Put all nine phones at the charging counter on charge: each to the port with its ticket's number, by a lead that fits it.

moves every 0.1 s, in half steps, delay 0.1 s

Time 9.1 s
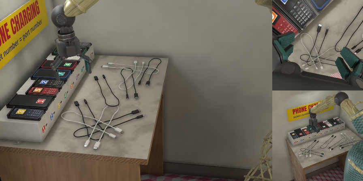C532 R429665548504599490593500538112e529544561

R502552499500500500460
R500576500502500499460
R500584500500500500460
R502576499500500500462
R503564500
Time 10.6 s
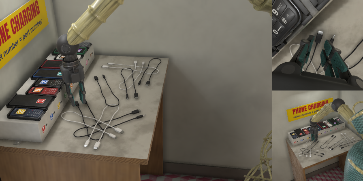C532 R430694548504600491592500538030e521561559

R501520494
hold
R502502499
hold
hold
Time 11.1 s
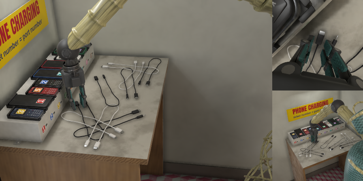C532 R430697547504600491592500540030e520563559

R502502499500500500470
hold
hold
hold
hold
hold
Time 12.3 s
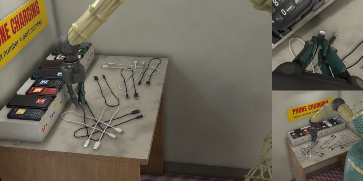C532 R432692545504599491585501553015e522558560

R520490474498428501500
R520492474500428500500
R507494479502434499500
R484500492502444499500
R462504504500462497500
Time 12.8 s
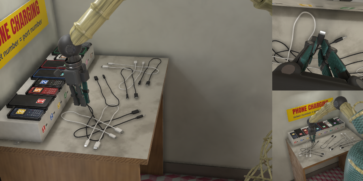C532 R435689538508600496530502596015e522558564

R456504509502484496500
R467500506
R484498500
R499498498501500502500
hold
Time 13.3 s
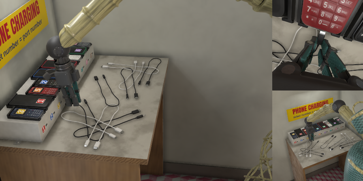C532 R427689539510599498518500598015e519565563

hold
hold
R496494501
R491492502
R488494501
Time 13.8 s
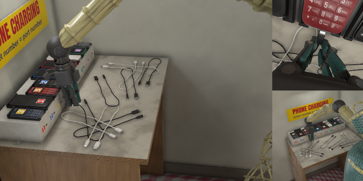C532 R427689540510599498518500598015e519566563

R490498500
R490500500
R490498500
R488500501501500502500
R484500502
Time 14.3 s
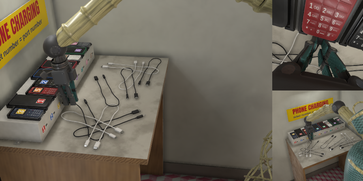C532 R424688540511599498518500598015e518568563

R480500503501500504500
R475500504
hold
hold
R491498502
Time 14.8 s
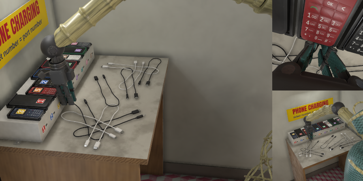C532 R423688540511599498518500598015e517570562

R500498500500500503500
hold
hold
R500498500501500502515
hold
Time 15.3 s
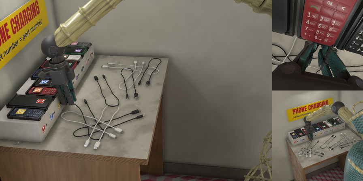C532 R423688540510599498518500598015e518569562

hold
R502500499
R502498499
R508484497
R517470492500498500500
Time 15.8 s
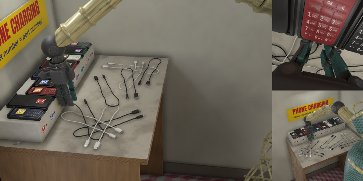C532 R423688540510600499518500598030e518569562

R528468483498490501500
R537476476497476500500
R542490472497456500500
R542498470494440499500e510478520
R538502470494432499500e507486525
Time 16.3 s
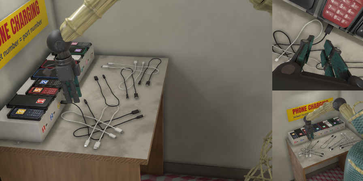C532 R432682535509600499493502600030e522558565

R535502473497428500500e504490522
R535504473497428500500
R535504473497430500500
R533502474497430500500
R533502474497428500500
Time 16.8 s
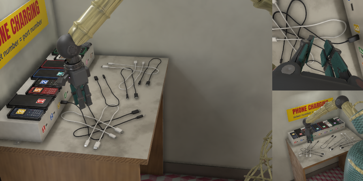C532 R441683527508600502433504574030e524555569

R534502476497428500500
R534502476498428501500
R533502474498428501500e505496516
R535504473500430500500e504500518
R533506474500430500500
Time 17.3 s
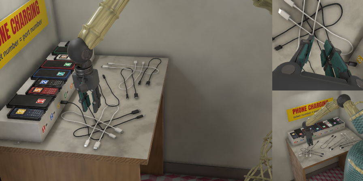C532 R450684521505600505401504515030e525553573

R533504474500430503500
R534504476500430503500
R535502473500428503500
R536504472501428502500e502500516
R539508469501432502500
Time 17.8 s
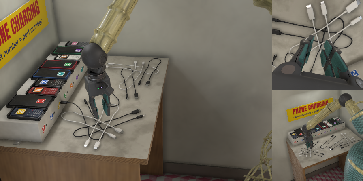C532 R459685513498600506414501450030e526552576

R541514471501448502500
R538516470501464504500
R527524479501480504500
R514528489
R505518496
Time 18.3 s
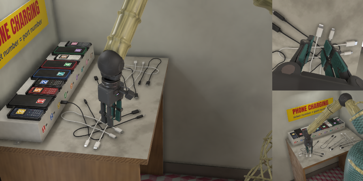C532 R468689507492600506437500422030e526551574

hold
hold
R502500499501500502500
hold
R500500500
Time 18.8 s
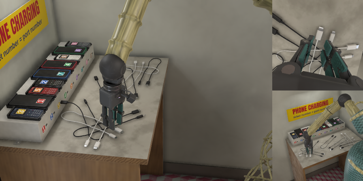C532 R468692506492599506437500422030e526552572

hold
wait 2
R500500500
hold
hold
R504514499500498500500
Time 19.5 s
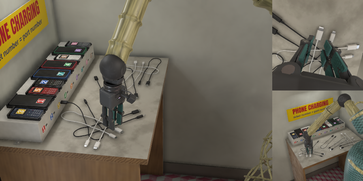C532 R468692507492599507437500422030e526552572

R507528499500496500500
R507530499
R504522499
R504512499
R503506500500500500497
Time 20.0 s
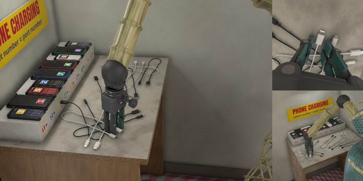C532 R469697507492599506439500421030e524554571

Re497508505
R502506499
hold
hold
R502506499500500500490
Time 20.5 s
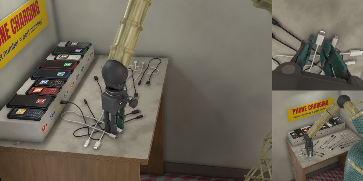C532 R469697507492599506439500421027e524555572

R502506499500500500490
R500506500500500500483
hold
hold
hold
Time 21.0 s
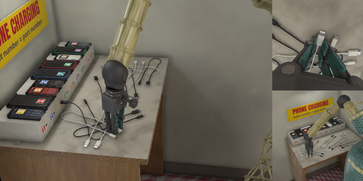C532 R470697506492600506439500421015e524555572

R500496500
R500478500
R493466498501506502500
R480466498498518501500
R469478496498536501500
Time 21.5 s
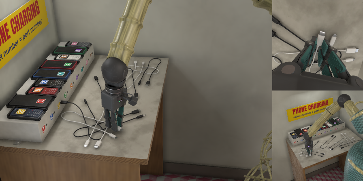C532 R469693506492599506438499422015e525553572

R462488497497554502500
R461492495495566504500e497500470
R463494496497570505500e497502467
R466496496498570504500
R468500495497570502500
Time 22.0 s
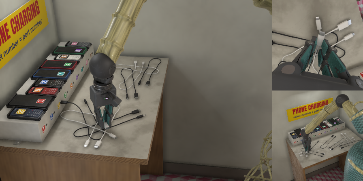C532 R459690505493600507405496468015e525552564

R466498496497570502500
R468498497497570502500
R468498497497570502500
R468498495498570501500e494514469
R468498495498570501500
